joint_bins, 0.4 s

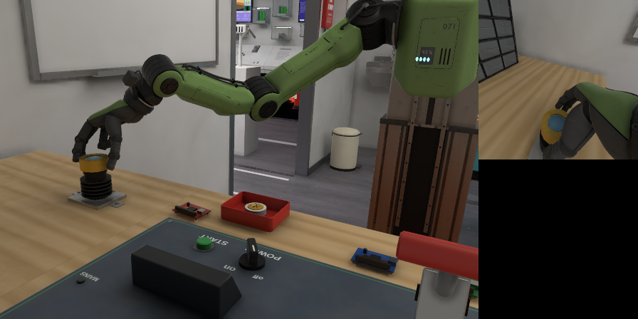R joints 40 38 65 -77 80, 626 -570 937, 43 1 -90, 1 -100 0, 71, tips 14 4 124, 24 91 126, 7 91 126, -10 42 60. Torso joints 680. Camera 1162 63 1185, -84 -46 -30, -49 87 2

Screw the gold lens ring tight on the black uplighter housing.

141 129 125 114 104 189 129 129 128 128 128 127 128 127 128 128 127 131 128
